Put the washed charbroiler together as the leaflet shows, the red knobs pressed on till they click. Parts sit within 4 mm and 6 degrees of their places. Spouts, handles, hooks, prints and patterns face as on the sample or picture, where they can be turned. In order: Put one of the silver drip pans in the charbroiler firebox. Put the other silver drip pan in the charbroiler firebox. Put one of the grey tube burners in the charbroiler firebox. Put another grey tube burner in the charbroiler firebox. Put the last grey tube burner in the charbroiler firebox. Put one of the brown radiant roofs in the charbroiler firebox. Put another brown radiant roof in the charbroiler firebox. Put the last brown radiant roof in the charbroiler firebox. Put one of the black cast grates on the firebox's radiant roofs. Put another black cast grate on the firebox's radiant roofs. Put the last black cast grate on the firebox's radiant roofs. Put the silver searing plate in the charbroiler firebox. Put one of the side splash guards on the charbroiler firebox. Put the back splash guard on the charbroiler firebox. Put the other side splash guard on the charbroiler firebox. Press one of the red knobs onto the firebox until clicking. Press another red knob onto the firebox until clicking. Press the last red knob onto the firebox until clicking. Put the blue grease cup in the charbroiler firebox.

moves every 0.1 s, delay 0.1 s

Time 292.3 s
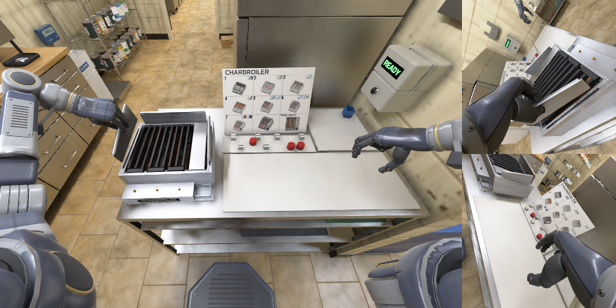C552 R601607322500600500435500576058t515511625i524583625m506584625r490540566l479539559e616605246 L405612362512595530401513500000t515460624i524449626m507448625r490458556l478458551e391591281 E500552

L501499498500499500500
L501502498500498501500
L500503497499497502500
L500504497499497502500
L501504498500498502500
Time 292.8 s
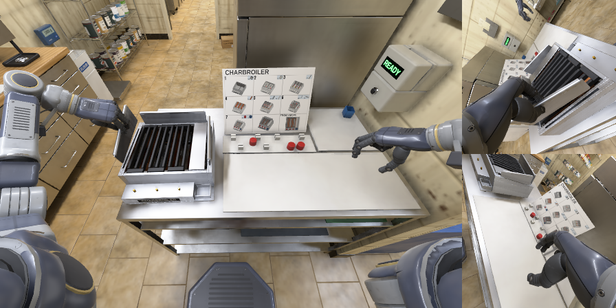C552 R601607322500600500435500576058t515511625i524583625m506584625r490540566l479539559e616605246 L405613361510595530401511498000t515460624i524449626m507448625r490458556l478458551e390592280 E500552

L501504498
L500504498500499500500
L500504499500499500500
L500503499
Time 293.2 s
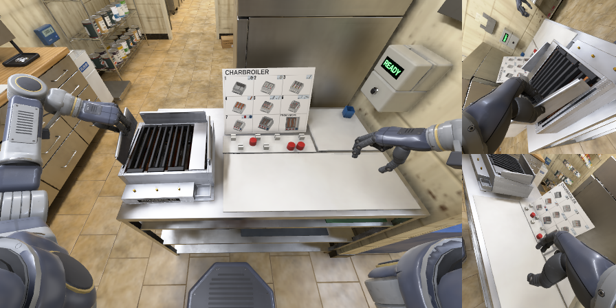C552 R601607322500600500435500576058t515511625i524583625m506584625r490540566l479539559e616605246 L405616361508595530401510495000t515460624i524449626m507448625r490458556l478458551e391594279 E500552

L501503498
L500503498
L497501498
L496500498
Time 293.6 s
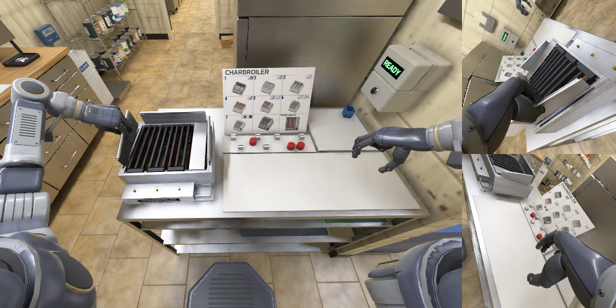C552 R601607322500600500435500576058t515511625i524583625m506584625r490540566l479539559e616605246 L405618361508595530401509495000t515460624i524449626m507448625r490458556l478458551e391595278 E500552

L496499498
L497500497
L500501496
L502502496499500500500
